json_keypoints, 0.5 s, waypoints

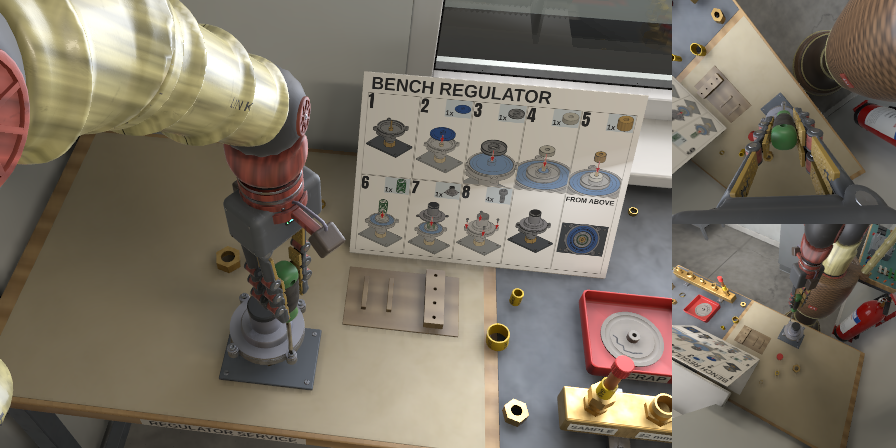R 400 -94 255, -4 -3 -100, -77 64 1, 30. Camera -37 -179 950, 61 4 -79, 7 -100 1
{"arm": {"points": [404.6, -90.0, 374.8, 419.6, -110.1, 254.8, 381.0, -77.7, 255.1]}}

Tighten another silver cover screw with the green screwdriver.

{"arm": {"points": [405.5, -97.5, 373.3, 393.5, -113.3, 253.2, 408.1, -74.6, 253.7]}}
